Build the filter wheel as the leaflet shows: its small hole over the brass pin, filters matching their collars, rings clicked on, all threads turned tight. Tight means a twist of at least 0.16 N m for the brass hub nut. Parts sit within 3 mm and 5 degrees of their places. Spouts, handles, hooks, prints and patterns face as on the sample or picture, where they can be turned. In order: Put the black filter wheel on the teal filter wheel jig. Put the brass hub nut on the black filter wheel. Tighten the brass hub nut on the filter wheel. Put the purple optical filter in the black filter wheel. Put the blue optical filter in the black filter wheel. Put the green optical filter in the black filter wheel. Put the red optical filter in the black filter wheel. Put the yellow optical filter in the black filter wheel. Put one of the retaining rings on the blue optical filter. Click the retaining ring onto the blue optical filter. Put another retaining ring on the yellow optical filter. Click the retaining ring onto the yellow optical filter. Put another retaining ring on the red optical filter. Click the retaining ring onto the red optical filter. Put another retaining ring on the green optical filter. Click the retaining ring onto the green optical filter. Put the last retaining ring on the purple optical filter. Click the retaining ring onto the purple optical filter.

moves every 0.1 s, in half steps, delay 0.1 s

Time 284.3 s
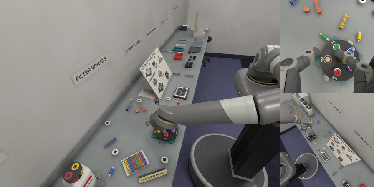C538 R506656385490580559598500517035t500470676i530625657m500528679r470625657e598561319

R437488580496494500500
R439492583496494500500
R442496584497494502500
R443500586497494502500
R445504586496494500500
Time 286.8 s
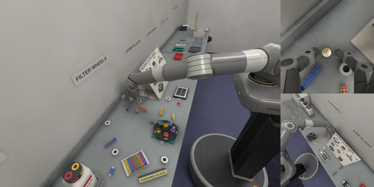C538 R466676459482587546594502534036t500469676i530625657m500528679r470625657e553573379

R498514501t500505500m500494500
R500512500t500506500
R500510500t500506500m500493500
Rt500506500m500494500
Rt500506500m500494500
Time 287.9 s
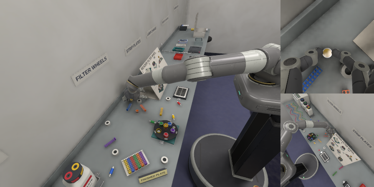C538 R465679459481587546594502534019t500477675i530620661m500520678r470620661e553575379

R508466490500496500500i500492506r500492506
R517456475500484500500t500505499i500492506m500492498r500492506
R527460457500472500500t500503499i500492505m500495499r500492505
R535470447500468500500t500504499i500496503m500494498r500495503
R539478442501466497500t500505499i500498501m500492498r500497502
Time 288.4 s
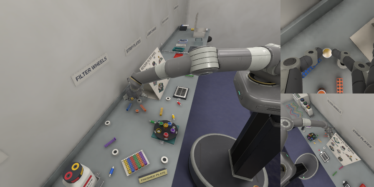C538 R470670452474587543588502548020t500477676i530607670m500521678r470607670e558556373

R540482440501466497500t500506498i500497501m500491497r500495503
R541484437499466498500t500507498i500498501m500490497r500494503
R542486438499466498500i500495503m500489496
R541488441500464500500t500508497i500494503m500488496r500496502
R538490441497464499500i500495503r500495502
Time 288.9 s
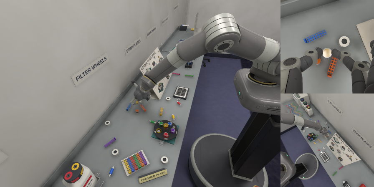C538 R481665435462586533567501574020t500477676i530603673m500520678r470601674e567533377

R537490439497466499500i500496502r500495502
R539492438499466498500
R539494438499464498500
R537494439497464499500
R538496441497466499500i500498501r500499501
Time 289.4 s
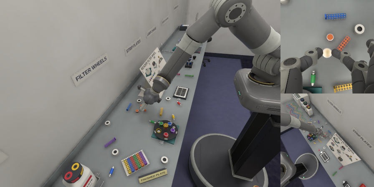C538 R492663417453587518537501593019t500477676i530598675m500520678r470596676e575518391

R540498440498466501500
R539498438498464501500
R537500439499464498500
R538502441499466498500
R537504439497464499500
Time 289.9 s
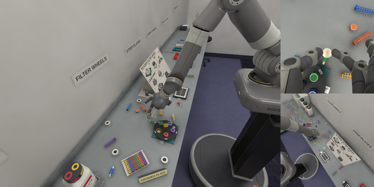C538 R502662399450587501504501600019t500477676i530597676m500520678r470595676e579513402

R537508439497464499500e501498532
R535512443499466498500e497504521
R533518447499470498500e492510521
R524522459497478499500
R517524475497488499500
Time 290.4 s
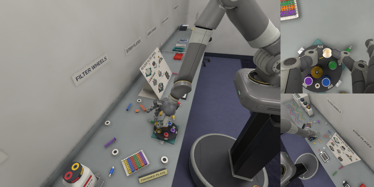C538 R512665382452587485473501596019t500477676i530597676m500520678r470595677e578514408

R509516487t500506498m500490497
Rt500504499i500500499m500494498r500501499
R500498500500500500500t500503499i500504498m500495498r500506497
Ri500507496r500508496
R500502500i500508496r500508496
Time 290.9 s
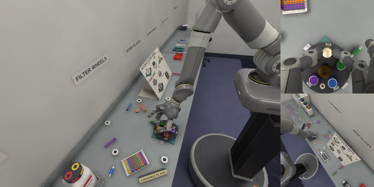C538 R513668380453587483470502595020t500477676i530599675m500521678r470598675e577516408

R498508501i500506497m500495499r500506497
R497512502501500502500
R498512501i500502498r500503498
R499510498
R500506500
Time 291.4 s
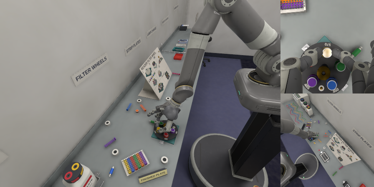C538 R513670380452586483470502595021t500477676i530606671m500521678r470606671e575518407

R500506500
R500506500
R500506500
R500504500
hold
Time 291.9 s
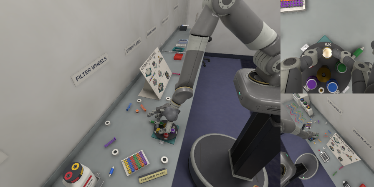C538 R513672380452586483470502595021t500477676i530606670m500521678r470607670e574519407

hold
Rt500503499i500501500m500496498
Rt500501500i500501500m500499500
Rt500499500i500499500m500501500
Rt500498500i500499500m500502500
Rt500496500m500503500
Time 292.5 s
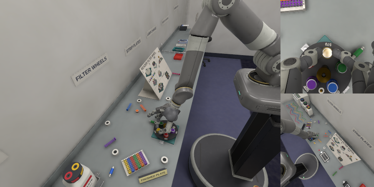C538 R513672380452586483470502595023t500476676i530606670m500522678r470607670e574519407

Rt500495500m500504500
Rt500497500i500504498m500504500r500504497
Rt500498500i500510494r500511493
Ri500513491m500501500r500512492
Ri500511492r500511492
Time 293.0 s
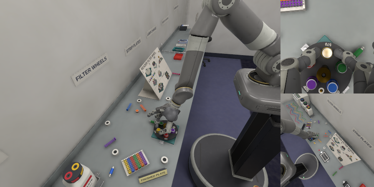C538 R513672380452586483470502595032t500472676i530613666m500527678r470614665e574519407

R501494502
R501478502
R504460507i500503498r500502498
R514446534500504504500i500503498r500502498
R524444565499506510500t500496500i500502498m500503500r500502498
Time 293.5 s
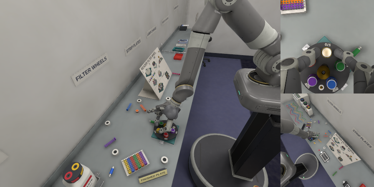C538 R513666381452586484470501595032t500471676i530623658m500527678r470622659e580513409

R531458587499506513500t500493500m500506500
R535472596499508513500i500502498r500501499e541480569
R536484598499508513500i500505496e536490569
R537492600499506513500e534498573
R537500604499508513500i500502498
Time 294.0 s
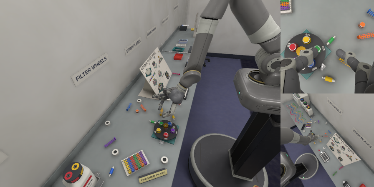C538 R522657406441580487477499597044t500465676i530624658m500532678r470624657e592507428

R537504604500508512500
R535510601500508512500
R537514600500508512500
R537520600500506512500
R536528598500506512500
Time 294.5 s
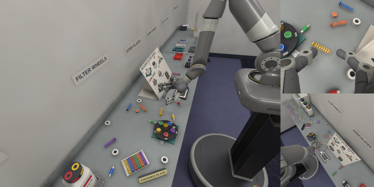C538 R533659435431572492484496599045t500465676i530625657m500533678r470624657e600513450

R531540591500508512500e517556579
R528548579500508512500e509564575
R520550554501506509500e502562560
R511544529e494552539
R504526510501502502500e493528519
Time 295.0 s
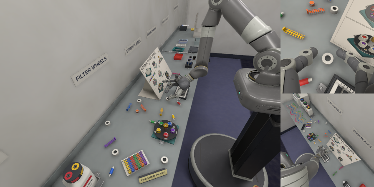C538 R540671455424565495490495599045t500465676i530625657m500533678r470624657e603529468

Re498508504
hold
hold
R502506499
R502514499
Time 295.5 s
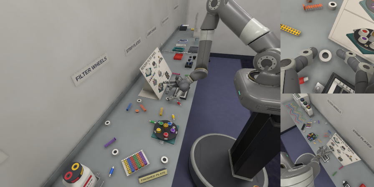C538 R540673456424565496490494599045t500465676i530625657m500533678r470624657e602530469

R502518499
R500518500
R500518500
R500514500t500505500m500495500
R500512500m500494500
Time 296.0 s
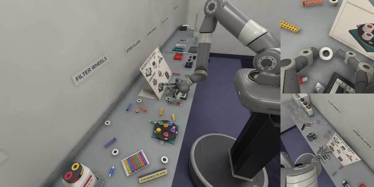C538 R540678456424565496490494599044t500465676i530625657m500532678r470624657e601535471

R500510500t500506500m500494500
Rt500505500m500494500
R501504502499500498500t500505500m500494500
Rt500501499m500498499
R499504503t500505498i500497502m500493497r500498502
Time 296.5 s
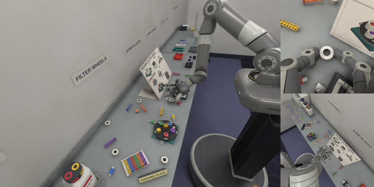C538 R540679456424565495490496599032t500470676i530625657m500525679r470624657e601536472

Rt500509497i500493506m500488495r500493506
Rt500511497i500493506m500486495r500493506
R500500500i500492506r500492506
R501480497500498500500i500492506r500492506
R498458489500494500500i500492506r500492506
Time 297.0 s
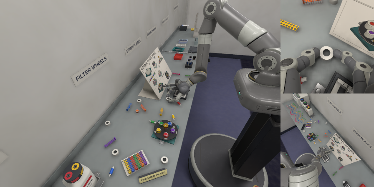C538 R540678456424565496490495599030t500471675i530616664m500524677r470618663e602534471

R495448465500482500500t500508498i500492505m500489497r500492505e508446467
R491448440500470500500t500505499i500492505m500493498r500492505e502448461
R487458423500464500500i500492505m500494498r500492505e498458463
R487466416500462500500i500492505m500492498r500492505
R489474410500462500500t500507498i500493503m500490497r500492505
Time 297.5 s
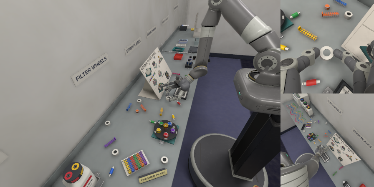C538 R538665441427565478467495594031t500471676i530604672m500525678r470605671e602522461

R486478407500462500500i500496502m500488496r500493504
R485484405498462501500i500497501m500490497
R484488406498462501500t500507498i500496501m500488496e472496470
R485496408499464498500t500506498m500490497
R484500406500464500500t500505499i500498501m500492498r500499500
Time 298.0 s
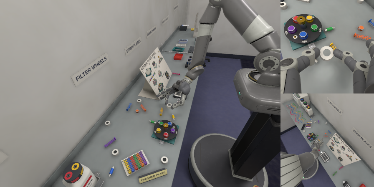C538 R534661415440565454436495576030t500471675i530595676m500525678r470598676e595519453

R486506407500464500500t500504499i500502499m500494498r500500499
R487514416500466500500i500505498r500502498
R491522440500474500500i500505498m500493498r500504498
R495528465499486498500i500505498
R498518485r500503499
